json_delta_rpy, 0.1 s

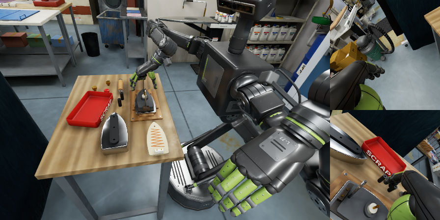R 396 -83 966, 2 0 -100, 100 -3 2, 96, tips 15 -9 124, 24 102 125, 6 102 126, -10 40 66, -21 39 60. L 270 480 1099, 1 0 -100, -97 -26 -1, 96, tips 15 12 123, 21 -106 124, 4 -106 125, -13 -107 122, -28 -104 102. Base. Camera 462 596 1406, -20 -73 -65, -98 20 6

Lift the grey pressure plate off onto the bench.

{"right": {"position": {"x": 0.5, "y": 0.0, "z": -5.9}}}
